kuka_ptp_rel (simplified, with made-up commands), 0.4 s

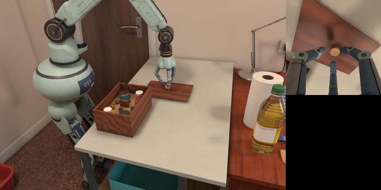R joints -10 43 96 -2 36 11, 516 91 860, 0 0 -100, 100 -1 0, 42, tips 0 -29 147, 25 14 146, -25 14 147. Torso joints 303. Base. Camera 794 -931 1426, -33 79 -52, 94 34 -7

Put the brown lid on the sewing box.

PTP_REL {A1 0.30, A2 1.87, A3 -1.21, A4 0.86, A5 -0.60, A6 -1.60}
GRIP(39.8)
SET_thumb({thumb_x 0.0, thumb_y 3.6, thumb_z 0.0})
SET_index({index_x -2.0, index_y -1.7, index_z 0.1})
SET_middle({middle_x 2.2, middle_y -1.5, middle_z 0.0})
